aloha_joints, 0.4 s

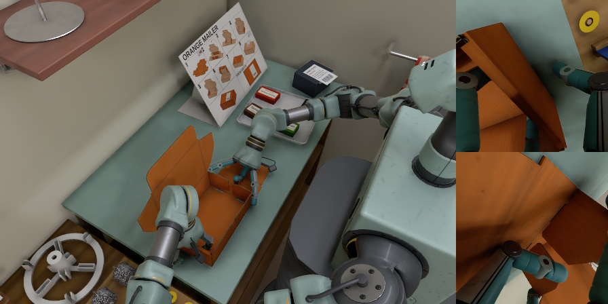R joints 36 44 -58 100 -104 60 103, 442 -93 3, 5 76 -65, -4 65 76, 142, tips 0 32 99, 85 48 139, -98 58 126. L joints 64 36 -82 108 -147 108 126, 444 151 28, 0 0 -100, 0 100 0, 61, tips 0 38 147, 34 -19 147, -33 -19 147. Torso joints 407. Base. Camera 137 451 933, 33 -55 -76, -86 -51 -1
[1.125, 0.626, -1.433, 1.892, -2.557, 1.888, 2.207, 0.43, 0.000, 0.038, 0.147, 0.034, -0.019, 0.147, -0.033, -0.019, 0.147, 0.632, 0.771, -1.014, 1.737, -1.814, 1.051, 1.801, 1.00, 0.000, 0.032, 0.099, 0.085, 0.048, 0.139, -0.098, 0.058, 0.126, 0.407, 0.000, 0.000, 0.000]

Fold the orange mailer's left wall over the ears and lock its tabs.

[1.137, 0.638, -1.452, 2.083, -2.773, 1.921, 2.413, 0.55, 0.000, 0.047, 0.147, 0.044, -0.017, 0.146, -0.045, -0.018, 0.146, 0.617, 0.770, -1.009, 1.712, -1.787, 1.048, 1.766, 1.00, 0.000, 0.029, 0.104, 0.084, 0.048, 0.139, -0.099, 0.059, 0.124, 0.407, 0.000, 0.000, 0.000]
